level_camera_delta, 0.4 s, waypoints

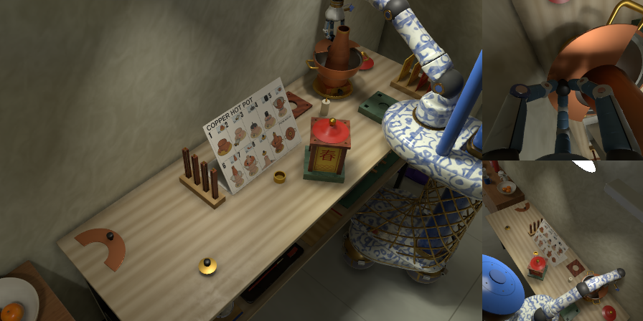R 425 1111 1825, 1 100 -7, -2 -7 -100, 16, tips 0 -17 145, 15 9 146, -12 7 146. Base. Camera 1339, 0 73 68, 100 0 0

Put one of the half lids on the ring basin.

R502517488498502499501t501524486i466483474m533484474 B500500500
